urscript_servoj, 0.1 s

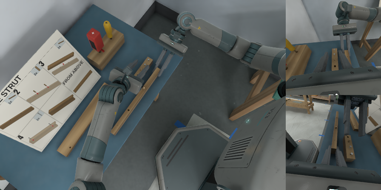R joints 13 29 -12 100 -97 89 -70, 502 -161 20, -4 80 -60, 100 5 0, 18. L joints 50 26 -72 102 -108 42 -21, 563 -116 89, 11 -82 -56, -99 -14 0, 44. Torso joints 735. Base. Camera 295 220 1002, 19 -24 -95, -80 -60 0
servoj([0.2277, 0.5101, -0.2143, 1.7523, -1.6922, 1.5522, -1.2131]) # right
rq_move(220) # right
servoj([0.8735, 0.4513, -1.2543, 1.7759, -1.8835, 0.7251, -0.3639]) # left
rq_move(167) # left
set_torso([0.735])
set_base([0.000, 0.000, 0.0000])

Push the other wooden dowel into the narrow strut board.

servoj([0.2271, 0.5092, -0.2132, 1.7486, -1.6893, 1.5520, -1.2172]) # right
rq_move(255) # right
servoj([0.8668, 0.4497, -1.2572, 1.7678, -1.8831, 0.7187, -0.3740]) # left
